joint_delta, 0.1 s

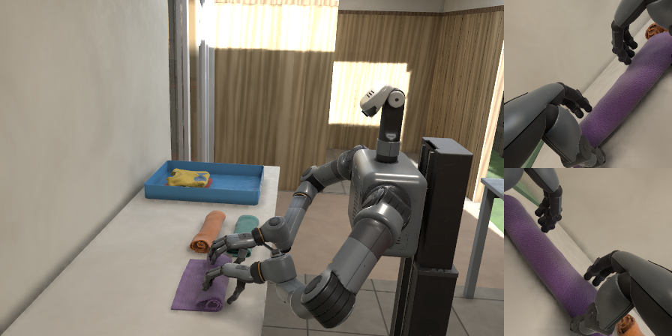R joints 36 55 -79 115 -29 -54 91, 536 -59 837, 52 4 -85, 80 34 50, 63, tips 16 7 124, 27 86 125, 6 87 124, -16 87 121. L joints 39 62 -86 121 -29 -65 99, 516 111 836, 51 5 -86, -85 20 -49, 63, tips 16 -7 123, 27 -86 124, 6 -87 124, -16 -87 121. Torso joints 630. Base. Camera 312 1264 1605, 10 -95 -30, -99 -11 3

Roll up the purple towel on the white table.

R505496500490520509495481t501518499i499489499m500495499r501493500 L503497501489517512497481t502482499i499510499m500505500r501506500 B500500500
